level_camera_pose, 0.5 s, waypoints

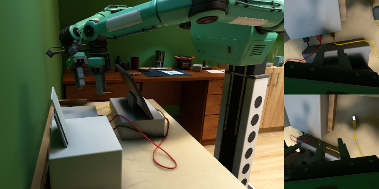R -237 238 908, 27 87 -41, -48 49 73, 31. L -139 234 821, 7 99 -7, 10 6 99, 32. Camera 372, 1 28 96, 100 -4 0
R441559477527587459452549573031 L465558455507599493510506599032

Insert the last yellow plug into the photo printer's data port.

R434573478508599489442514580031 L464549456498598481569516571032
